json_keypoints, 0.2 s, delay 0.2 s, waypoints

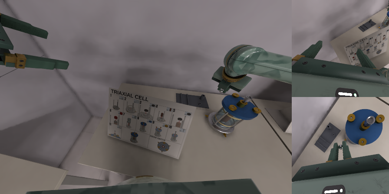R 458 -396 1122, 29 -39 -87, -81 -59 0, 14. L 397 230 1347, 69 -45 -57, -71 -59 -39, 110. Base. Camera 123 -3 1446, 68 -3 -73, -4 -100 0
{"right": {"points": [423.6, -348.7, 1226.8, 471.8, -385.7, 1121.9, 444.1, -405.8, 1121.8]}, "left": {"points": [313.8, 284.6, 1414.5, 350.6, 192.2, 1321.0, 442.6, 268.5, 1372.2]}, "base": [0.0, 0.0, 0.000]}

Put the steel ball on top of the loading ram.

{"right": {"points": [367.6, -412.9, 1252.0, 409.0, -454.0, 1146.6, 392.8, -465.8, 1146.8]}, "left": {"points": [313.7, 284.3, 1414.0, 350.8, 192.0, 1320.5, 442.6, 268.4, 1372.0]}}
